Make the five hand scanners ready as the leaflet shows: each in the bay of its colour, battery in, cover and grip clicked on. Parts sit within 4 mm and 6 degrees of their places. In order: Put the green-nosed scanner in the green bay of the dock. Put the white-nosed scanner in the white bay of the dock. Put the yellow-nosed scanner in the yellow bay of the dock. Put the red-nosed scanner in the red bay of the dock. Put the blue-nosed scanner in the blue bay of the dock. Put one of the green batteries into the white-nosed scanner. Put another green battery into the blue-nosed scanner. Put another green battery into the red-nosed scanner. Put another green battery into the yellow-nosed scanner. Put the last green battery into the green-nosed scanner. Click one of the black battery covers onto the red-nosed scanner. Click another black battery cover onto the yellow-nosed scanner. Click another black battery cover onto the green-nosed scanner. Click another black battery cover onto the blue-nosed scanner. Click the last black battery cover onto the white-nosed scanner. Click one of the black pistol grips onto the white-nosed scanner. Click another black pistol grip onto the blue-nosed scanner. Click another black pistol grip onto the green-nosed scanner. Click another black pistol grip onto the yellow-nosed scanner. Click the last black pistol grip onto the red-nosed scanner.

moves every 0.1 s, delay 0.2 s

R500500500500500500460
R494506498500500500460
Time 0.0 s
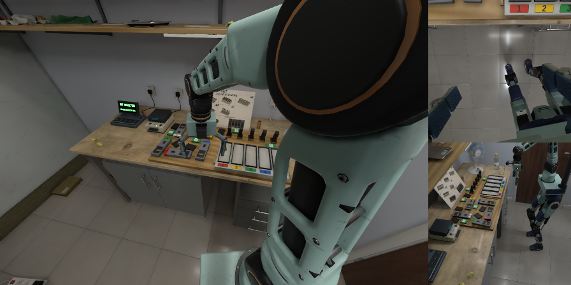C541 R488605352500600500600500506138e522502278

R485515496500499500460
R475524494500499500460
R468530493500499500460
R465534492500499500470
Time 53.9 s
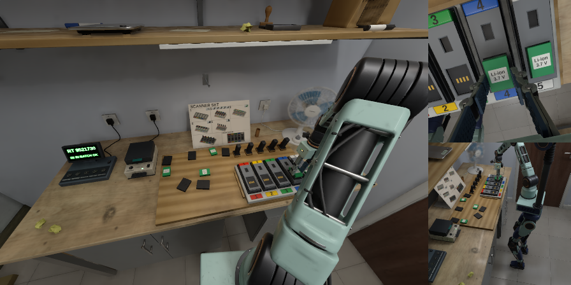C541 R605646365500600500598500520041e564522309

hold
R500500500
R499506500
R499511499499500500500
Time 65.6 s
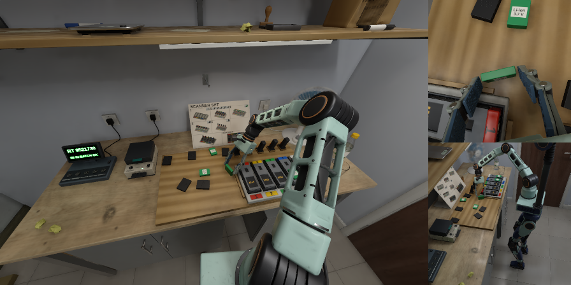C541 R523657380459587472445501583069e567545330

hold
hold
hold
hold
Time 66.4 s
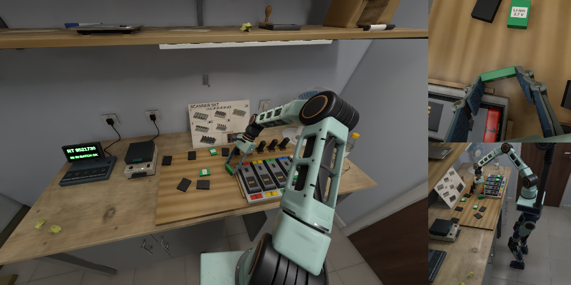C541 R522656380459587472445501583058e567545329

R494486500506500490500
R492494501508500486500
R493499501509500485500
R494500501510500485500
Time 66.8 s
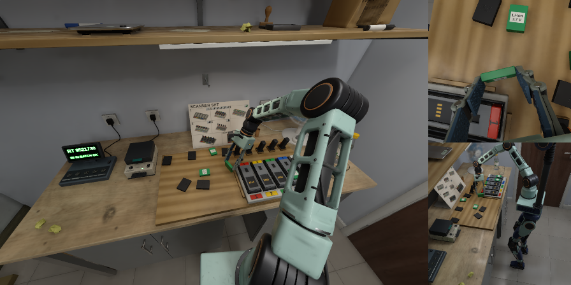C541 R521649380468592479445500584058e563536325

R494500500510501485500
R493500500510501485500
R493500501509500485500
R493500501509500484500
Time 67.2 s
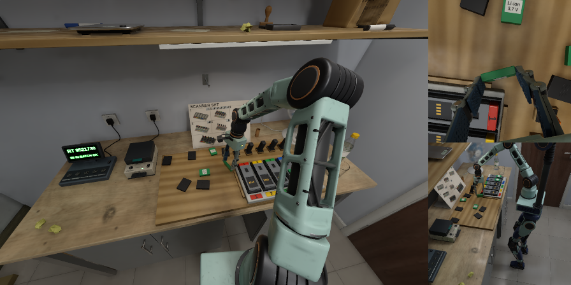C541 R518649380490599493446500584058e549526321

R493500501510500484500
R493499500510500485500
R493499500510500485500
R494499501510500485500
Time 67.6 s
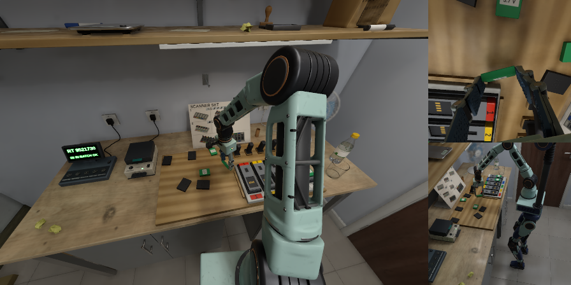C541 R515649381513599508446500584058e533520317

R493499501510501484500
R493499500509501484500
R493500500509500485500
R494500501510500485500
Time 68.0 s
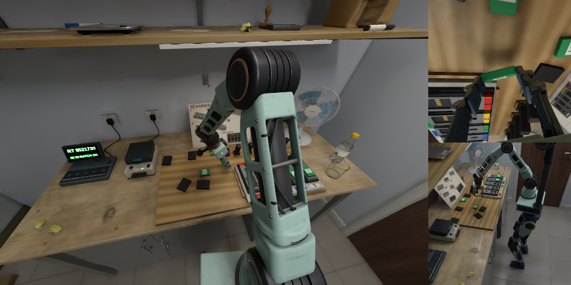C541 R512649381535591522446500584058e517519314

R494500500510501485500
R493499500509501485500
R493501501509500484500
R493510501510500484500
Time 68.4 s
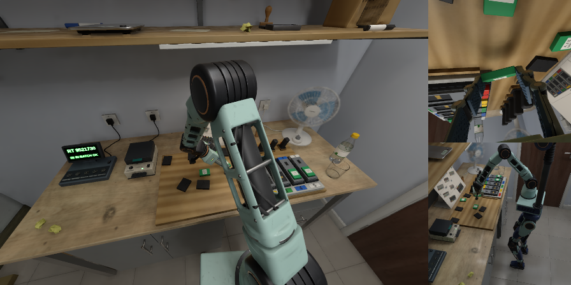C541 R509648381555576534447500585058e501523313

R492518501510500485500
R494520500508500487500
R496517500506500491500
R498510500504500495500
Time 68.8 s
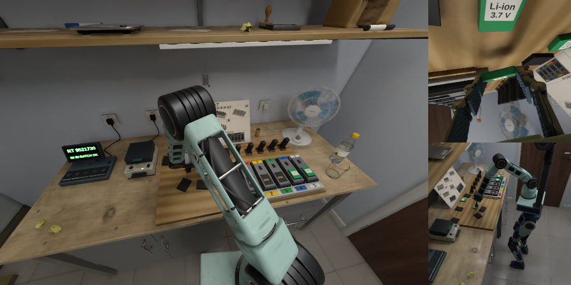C541 R506654381570557544447500585058e485535315

hold
hold
hold
R500507500499500500500
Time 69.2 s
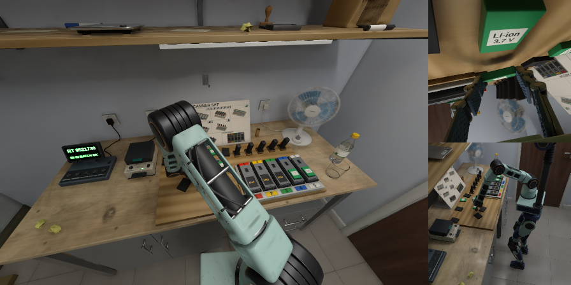C541 R505657381574549546447499585058e477544317

R500512500
R500511500
R500508500
R500505500
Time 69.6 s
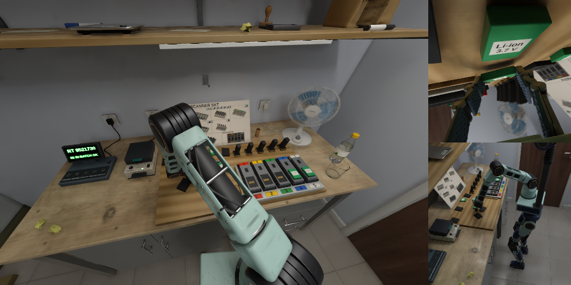C541 R505660381574550546447500585058e476546317

R500503500500500500515
hold
hold
hold
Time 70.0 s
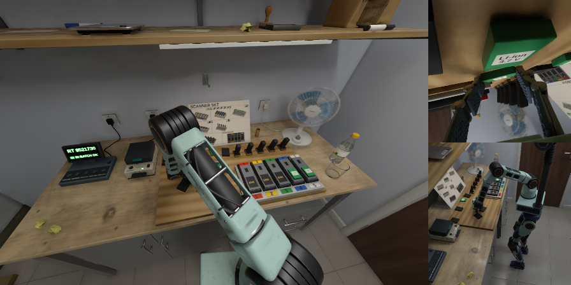C541 R505662381574550546447500585064e475548318

hold
hold
R500491500
R501482500
R502482500496500505500
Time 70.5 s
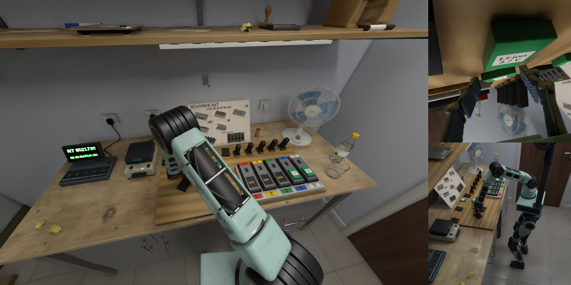C541 R505662381574550546447500585074e476548318

R502489501493500511500
R503494503492500515500
R503498502491500516500
R503499502490500516500
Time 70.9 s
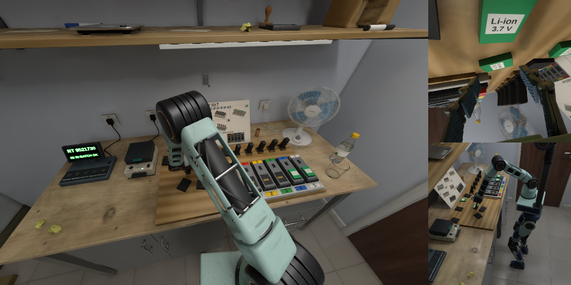C541 R506656382568561542447500585074e482539317

R503500501490501516500
R502500502490501516500
R502500502490500516500
R503501502490500516500
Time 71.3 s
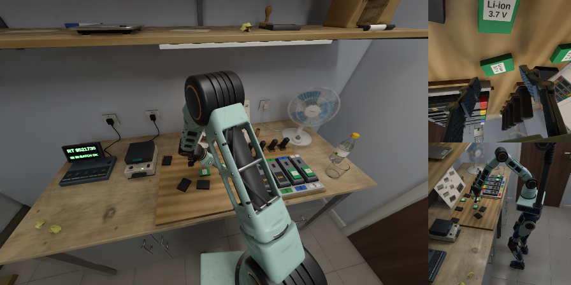C541 R507655382551580531448500585074e498529318

R503501502490500516500
R503501502490500516500
R503501502490500516500
R503501502490500516500
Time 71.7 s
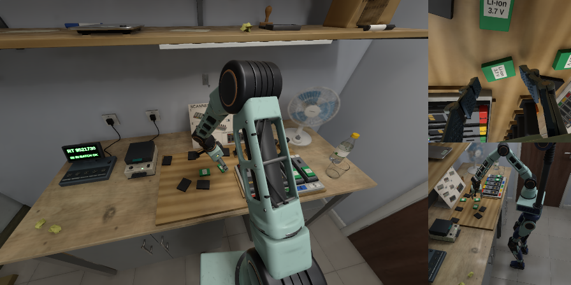C541 R508656383530594518447500585074e514524320

R503502502490500515500
R502502502492500513500
R501503501494500511500
R500502500497500506500
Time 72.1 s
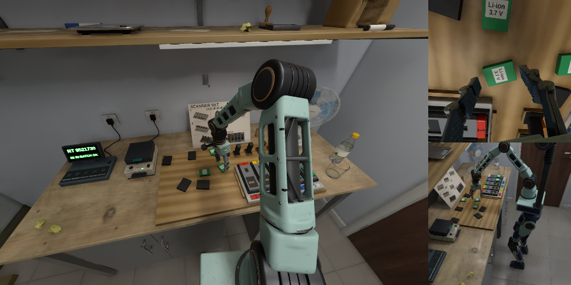C541 R510656384508600503448501585074e531526324

R500501500499500502500
hold
hold
hold
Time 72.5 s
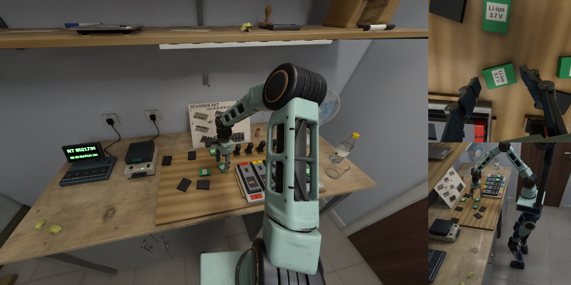C541 R510657384500600499447501585074e539528326

hold
R502507501
R504512501501499500500
R503511501
R501507500
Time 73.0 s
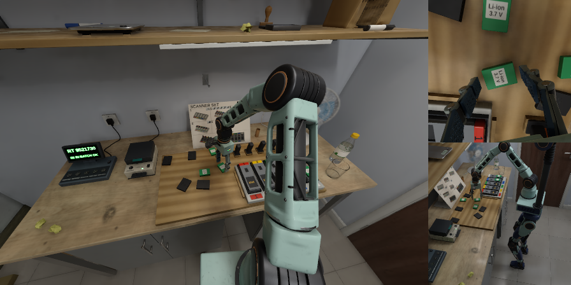C541 R510659385500600500447500585074e539529326

hold
hold
R500500500500500500474
hold
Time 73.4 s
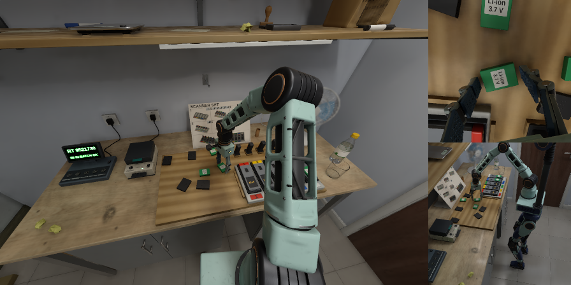C541 R511661385500600500447500585074e539531328

R500500500
hold
hold
hold
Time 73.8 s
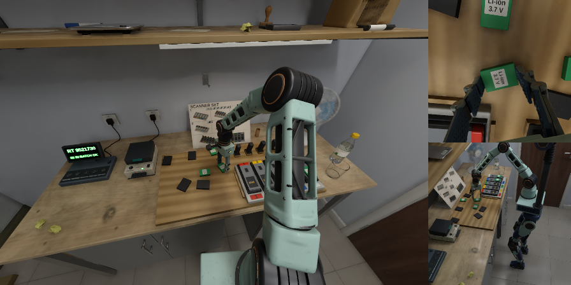C541 R511661385500600500447500585059e539531328

R500498500
R500490500
R502481498500501500500
R511476490500504500500
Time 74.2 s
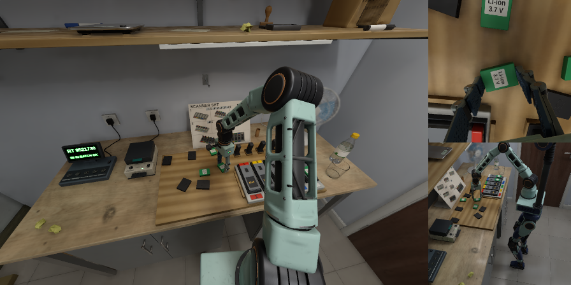C541 R511661385500600500447500585059e539530328

R522476481500506500500
R530476474500508500500
R533478471499509500500
R534485469499510500500
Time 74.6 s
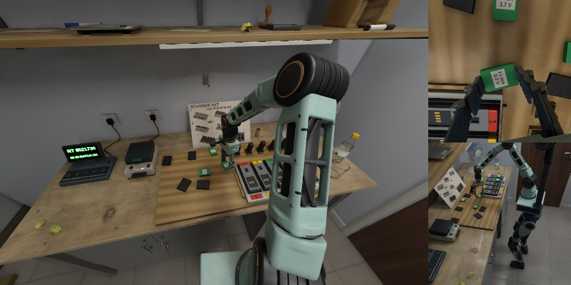C541 R517650379500600501452499588059e541523320

R537492467499511500500
R538497467499511500500
R537499468499511500500
R531501473499509500500
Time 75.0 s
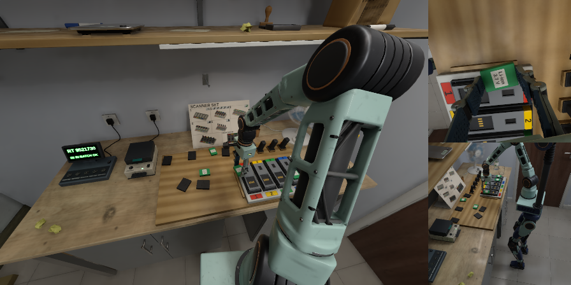C541 R533645365500600501467499594059e546513305

R524503479499507499500
R514503488500504499500
hold
hold
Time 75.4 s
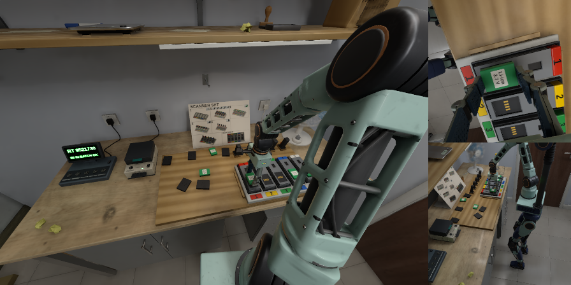C541 R545646354500600500479500598059e548510297

R499500501499500500500
hold
hold
R501505500
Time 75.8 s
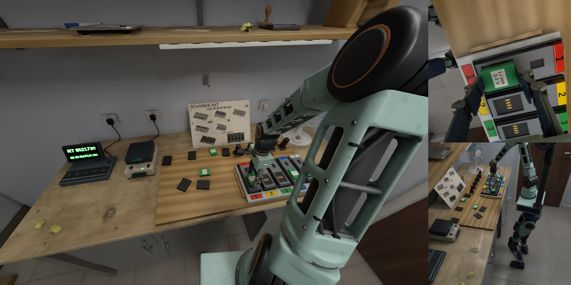C541 R546646354500600500480500598059e548509296

R502511500
R501511500
R500508500
R500505500
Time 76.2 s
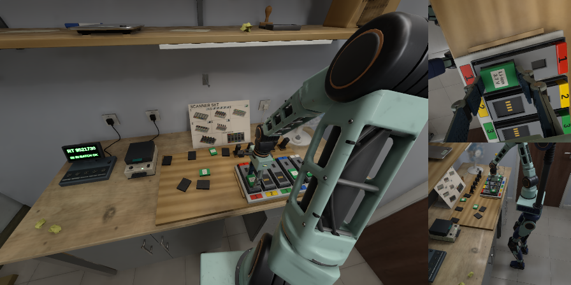C541 R546649354500600500479500598059e549510298

R500503500500500500510
hold
hold
hold
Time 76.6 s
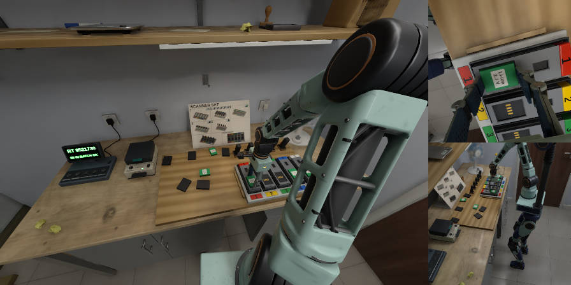C541 R546651354500600500480500598061e550512300

hold
hold
R500491500
R497482501500500500487
R481485506
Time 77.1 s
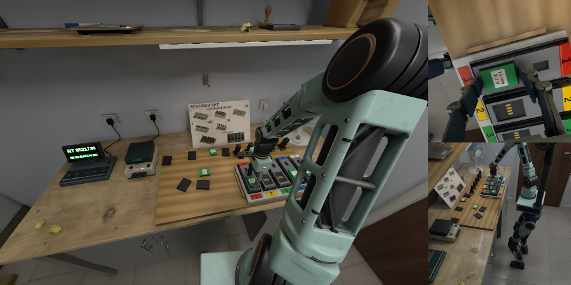C541 R546650354500600500480500598069e550512300

R464494513
R453502518
R450507518500501500500
R448510518
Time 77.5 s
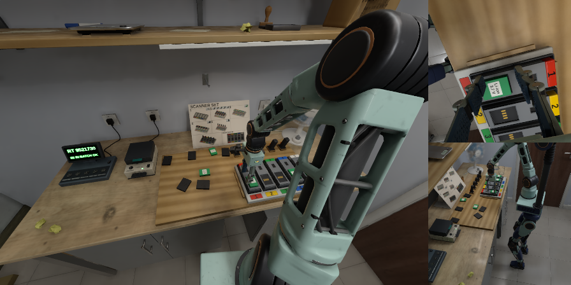C541 R536645358500600500480500598056e546510299

R448511518500501500500
R449512518
R449511518
R448511518501501501500
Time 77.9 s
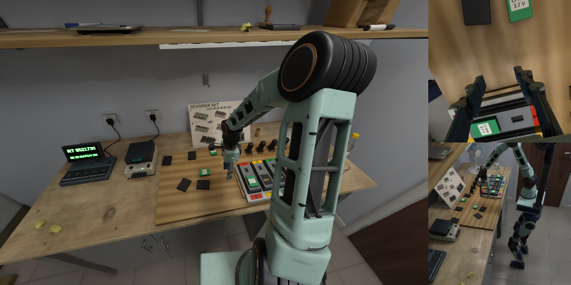C541 R513650366501600499481501598056e538515310

R451511517
R458510515
R468509511
R482505506
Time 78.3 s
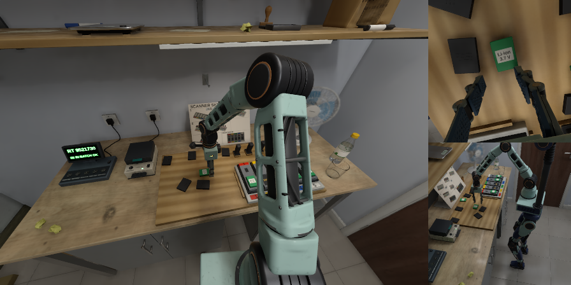C541 R491655373501600500482501598056e527523320

hold
hold
hold
R501507500
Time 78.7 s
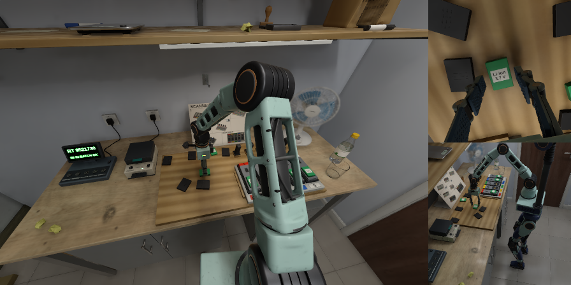C541 R484656376500600500482500598056e522527324

R501512500
R501511500
R500507500500501500474
R500503500
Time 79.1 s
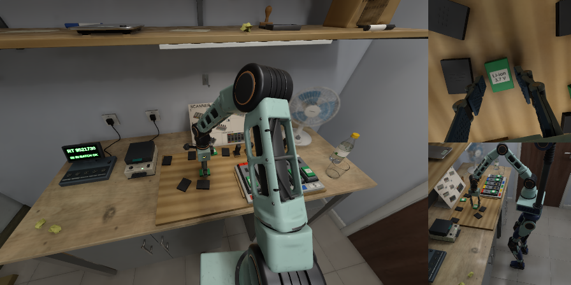C541 R485660376500600500482500598056e522528325

hold
hold
R500500500
hold
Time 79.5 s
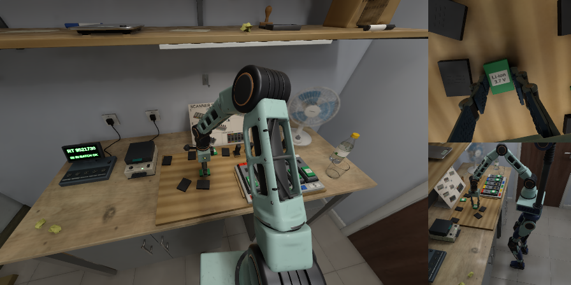C541 R485661376500600500483500599041e522529326

R500498500
R500490500
R502482499500501500500
R517480496500509500500
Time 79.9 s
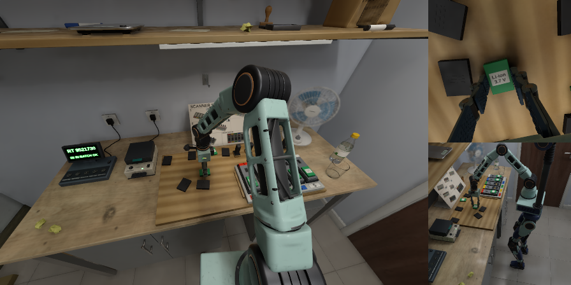C541 R485660376500600500483500599041e522529326

R534484493500518500500
R544485491500524501500
R547486489500526500500
R549487489499527500500
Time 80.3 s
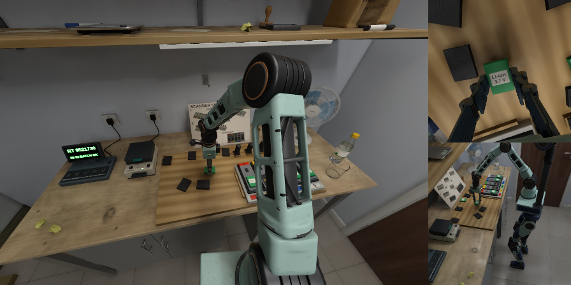C541 R494653374500600501501499600041e526522320

R549487489499526500500
R550487490499527500500
R549488489499527499500
R549491489499527499500
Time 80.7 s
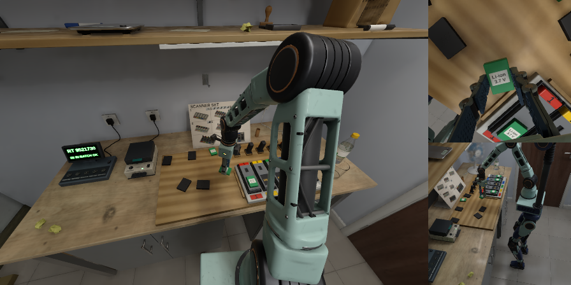C541 R516647369499600501540500591041e533515310

R550493489500527500500
R551496488500527500500
R552499489500528499500
R549501489499527499500
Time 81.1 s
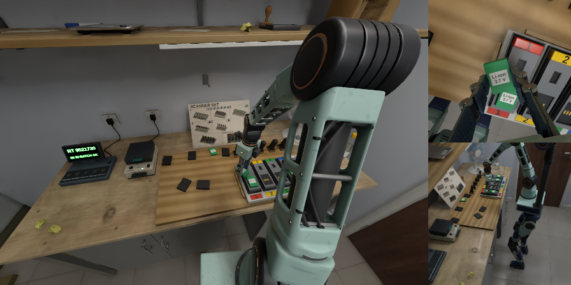C541 R538643364499600501574500567041e538511302

R548502490499527500500
R542505491500523500500
R532507493500516499500
R517505496500509499500
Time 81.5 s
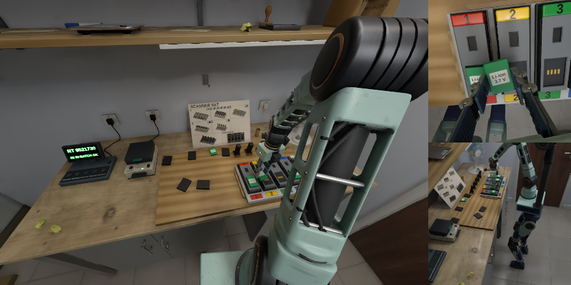C541 R559644359499600500595501532041e544510300

hold
hold
R499500500
R500501500
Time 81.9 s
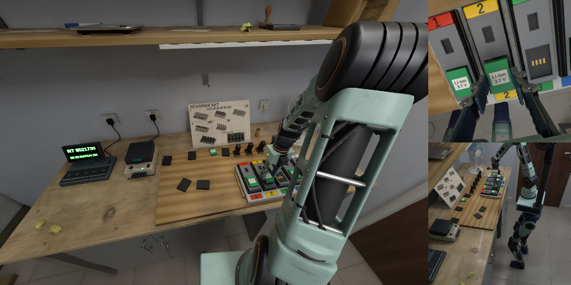C541 R566645358499600501598500520041e546511301

R500506500501500500500
R499510499502500500500
R499510499502500500500
R500507500
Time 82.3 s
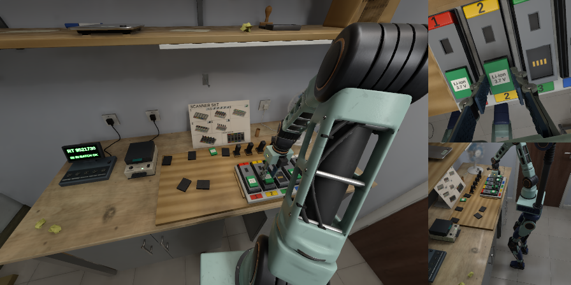C541 R566647358500600502598500521041e546511301

R500505500
R499504500500500500510
hold
R500501500
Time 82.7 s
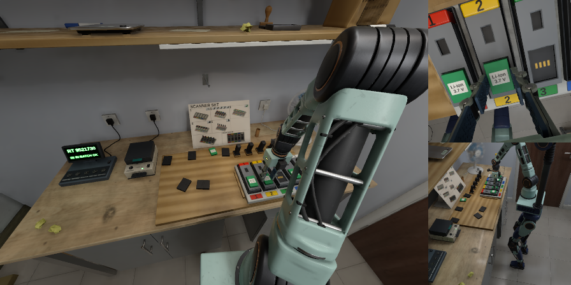C541 R566650358500600503598500521041e547512303

hold
hold
hold
R500490500
R497482502500500500505
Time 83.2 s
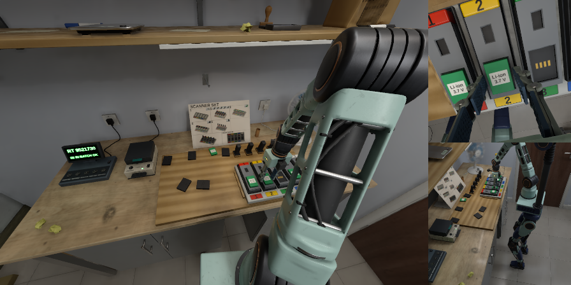C541 R565650358500600503598500520051e547512303

R486484512500499500500
R473491524500498500500
R465496531499498500500
R462497533499498500500
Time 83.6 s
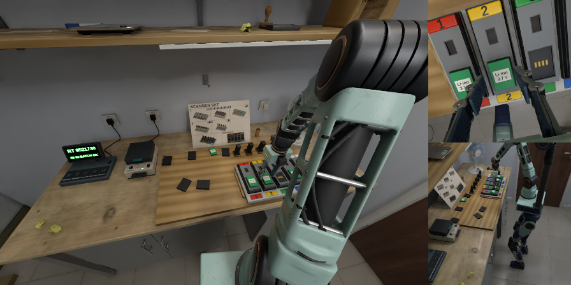C541 R563645360500600503598500521056e545511301

R462498533500498500500
R462498533500497500500
R462498533500497500500
R462497534500498500500
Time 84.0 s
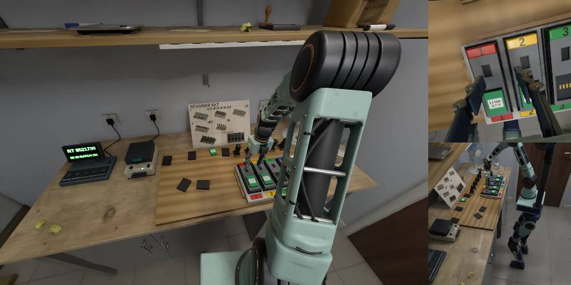C541 R547643374500600502597500524056e539514308

R462497533500498500500
R461498533500498500500
R461502533500498500500
R462507533500497500500
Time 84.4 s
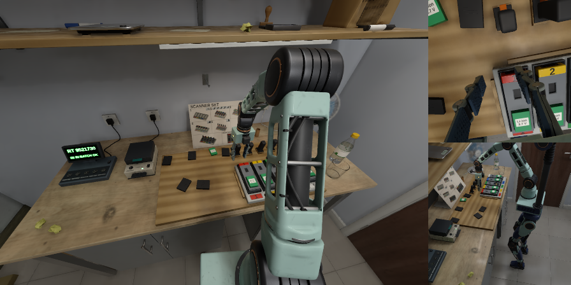C541 R530642388500600501596499528056e533520317

R464514532
R466519531501498501500
R466523530501498501500
R467523530500498500500
